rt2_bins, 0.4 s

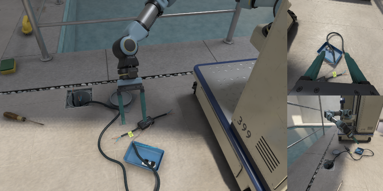R 682 -33 162, -1 70 -72, 100 1 0, 60. Camera 732 448 759, -12 -70 -71, -99 17 0

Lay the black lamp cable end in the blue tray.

0 128 121 149 128 128 128 63
